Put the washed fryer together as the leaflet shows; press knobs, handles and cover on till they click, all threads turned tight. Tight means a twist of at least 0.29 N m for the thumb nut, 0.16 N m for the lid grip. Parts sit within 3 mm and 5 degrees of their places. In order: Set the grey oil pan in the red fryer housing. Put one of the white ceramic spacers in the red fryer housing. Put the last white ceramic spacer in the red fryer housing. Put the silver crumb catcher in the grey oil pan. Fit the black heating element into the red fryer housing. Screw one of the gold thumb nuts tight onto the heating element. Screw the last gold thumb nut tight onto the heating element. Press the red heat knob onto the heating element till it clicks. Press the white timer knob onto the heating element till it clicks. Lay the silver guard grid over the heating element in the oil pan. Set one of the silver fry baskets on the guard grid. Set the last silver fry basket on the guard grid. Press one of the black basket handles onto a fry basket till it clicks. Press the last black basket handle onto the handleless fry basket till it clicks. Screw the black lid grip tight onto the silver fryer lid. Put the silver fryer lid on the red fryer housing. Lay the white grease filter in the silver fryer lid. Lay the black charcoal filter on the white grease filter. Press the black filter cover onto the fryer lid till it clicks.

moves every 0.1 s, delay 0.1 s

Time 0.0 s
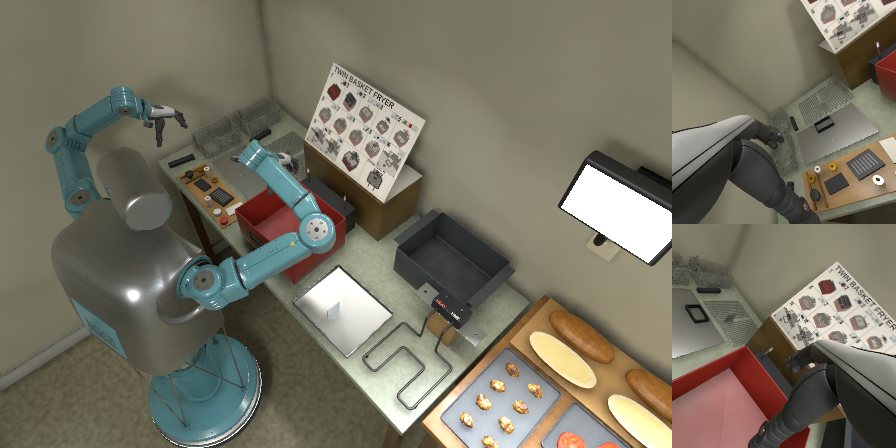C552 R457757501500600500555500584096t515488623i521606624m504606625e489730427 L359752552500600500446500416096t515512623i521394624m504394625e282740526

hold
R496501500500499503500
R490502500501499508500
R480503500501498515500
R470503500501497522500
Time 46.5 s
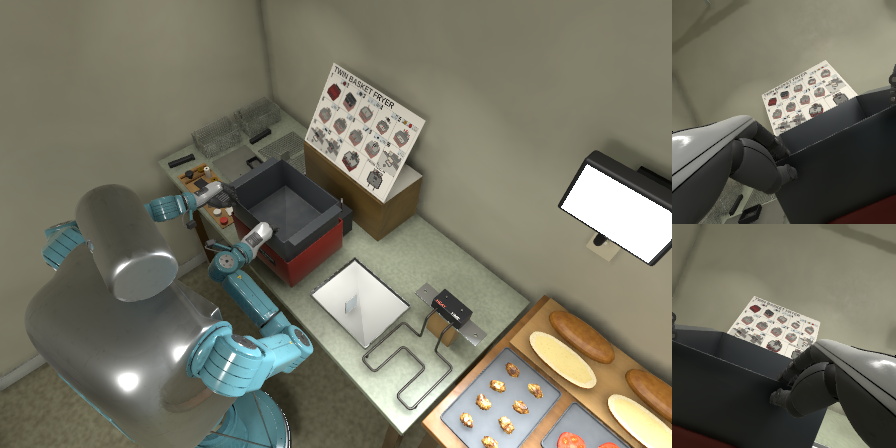C552 R449773460517576563570446546000t516539624i521552625m504551625e471773366 L418773491559578523452556433000t515459623i521447625m504447625e309755441

R499533499 L499533499
R499525499 L500525499
R500517499 L500517499
R500508500 L500508499
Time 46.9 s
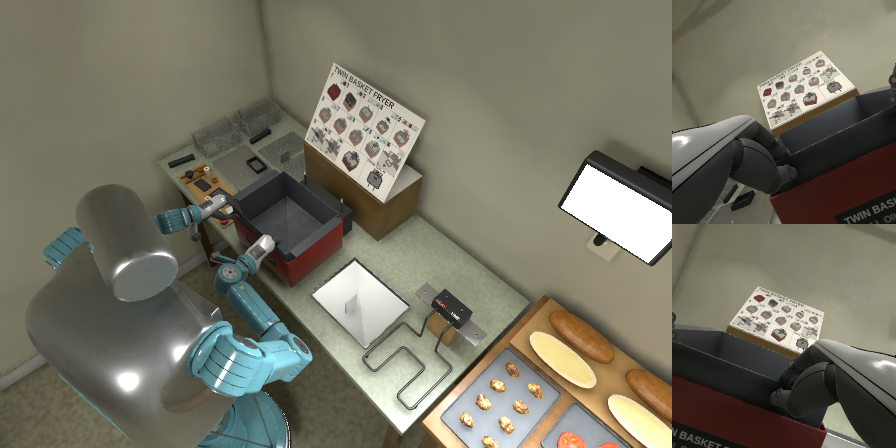C552 R449788460517576563570446546000t516539624i521552625m504551625e470775362 L418787491559578523452556433000t515459623i521447625m504447625e311761435

hold
Rt508544472m502479485
hold
Rt507542474i497469481m502480486 Lt505460475i497532481m501518488
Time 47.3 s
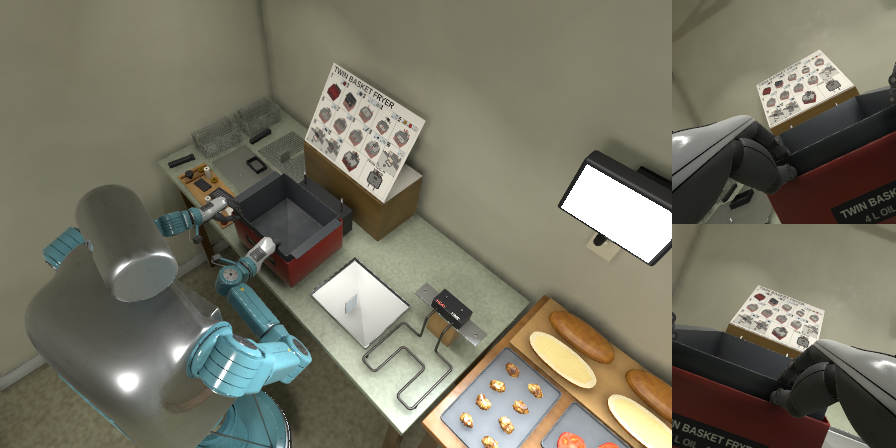C552 R449789460517575564570446546000t516540623i521553625m504551625e470775361 L418789491559577523452557433000t515459623i521447625m504447625e312762434

Rt505536480i498473485m501482488 Lt504465481i498528485m501516490
Rt504530486i498477488m501484490 Lt502472486i498524488m501513491
Rt503523490i498481491m501486491 Lt501478491i498519491m501511493
Rt502516495i499486494m500489493 L500502500t501485495i499515494m502509494
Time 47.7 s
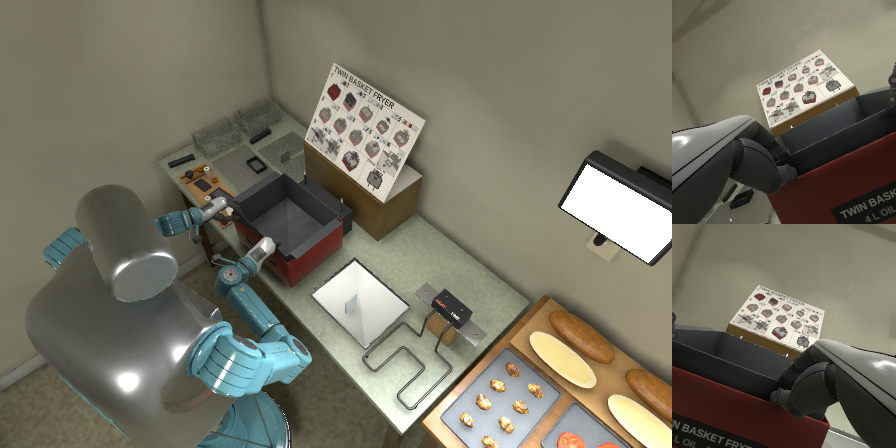C552 R449789460517575564570446546000t516540623i521553625m505552625e470775361 L418789491559577523452557433000t515459623i521446625m503447625e312762434

Rt501509497i499490496m500491494 Lt500492498i499510496m503507496
R499502500t500505499i499493498m501494497 Lt500496499i498508497m501504498
Rt500504499i499494498m502495497 Lt500497499i499507497m501503498
Rt500503499i499494498m501495498 Lt500498500i499507498m501502499
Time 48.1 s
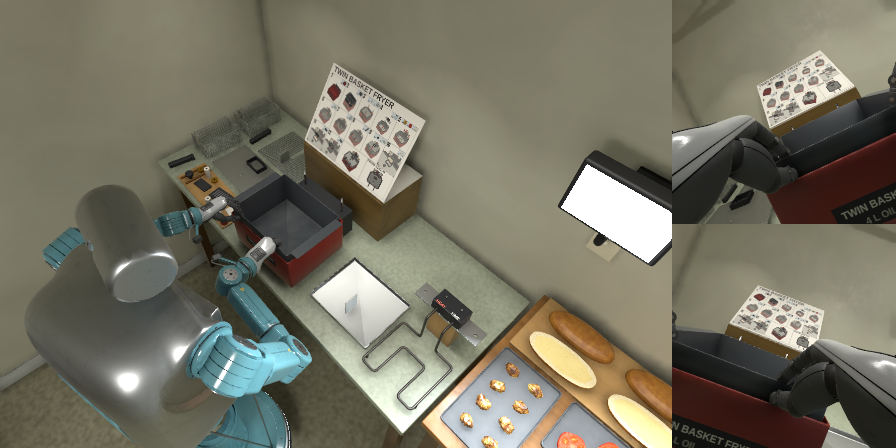C552 R449789460517575564570446546000t516539624i522555626m503552626e470775361 L418789491559577523452557433000t515460624i522444626m504446625e312762434

Rm501496498 Lt500499500i499507498
Rt500502500i499494498 Li499507498m500502499
Rm501496498 Li499507498
Rt499501500i500494498m500497498 Lt501500500m500502499
Ri500494498 Li500507498
Ri500494498 Li500507498m500502499
Rt499500500 Lt500501500
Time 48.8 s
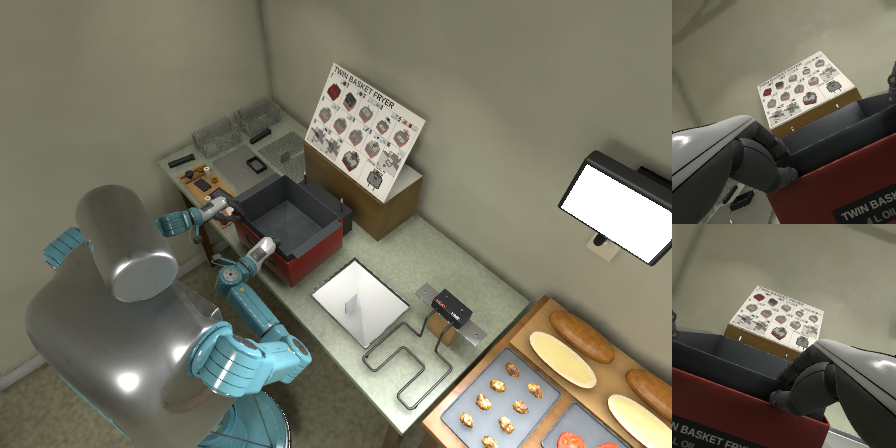C552 R449789460517575564570445545001t516540624i521558626m504554626e470775361 L418789491560577524452558434002t515461623i521442627m504444626e312763434

Lm500501499
Ri500495498
hold
Rm500497499
Li500506498
Ri499495499
R499503499499500500500i499496499m500497499 L499503499498500501500i500505499
R499502499t499500500i500498500m500499500 Li499502500m500501500
R499501499t500499500i501500500m500501500 L499501499i499500500m500499500
R499498499t500498500i500501499m500501499 L499498499t500502500i499499499
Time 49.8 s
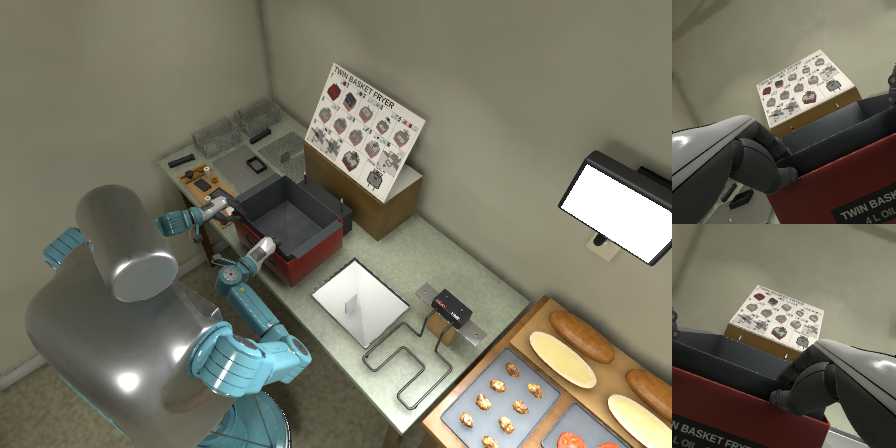C552 R449789460517575564570446546002t516540624i521559627m504555627e470775361 L418789491559577523452556433003t515460623i522441627m504444626e312762435

R499494499t500496500i500503499m500502499 L499494499t500504500m500498499
R500488500t500495500i500504499m500505499 L500489500t500505501i500494500m500495500
R500484500t500490500i500508500m500510499 L500485500t500511501i500491500m500491500
R500482500t499490501m500510499e503496506 L500482500t500509501i500493499m500492500
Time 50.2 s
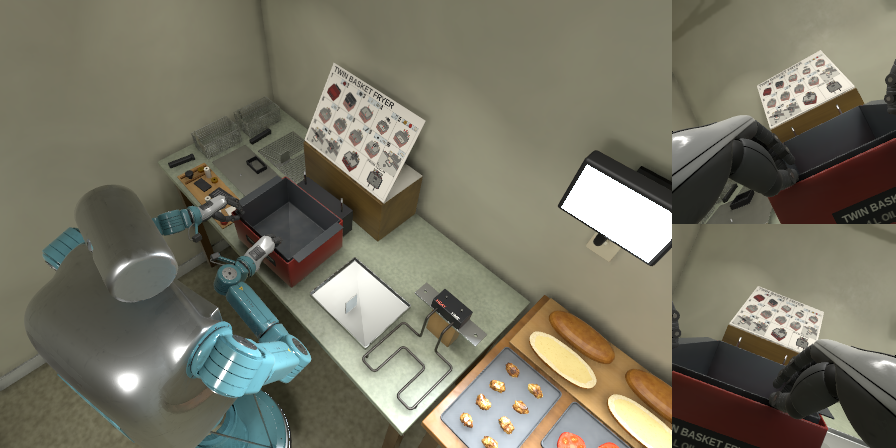C552 R449787460517575563570446546007t516537624i522560626m504557626e470775362 L418787491559578523452556433007t515463623i521440626m504441625e311761435

R500482500 L500482500
R501488500m500503500 L500488500t500503500i500499499
hold
Li500501500
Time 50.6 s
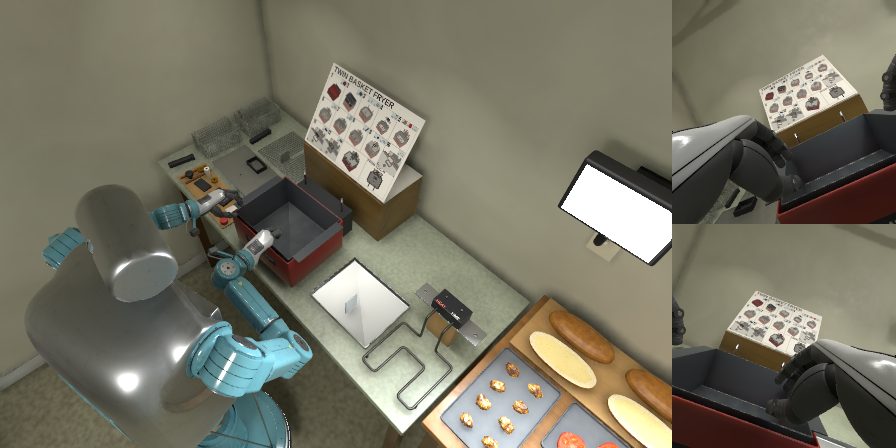C552 R449780460517575563570446546024t515528625i522567626m504567625e470774364 L418780491559578523452556433023t515472624i521433625m504434625e310758438

Rm501499500
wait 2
L500501501
hold
R501501500
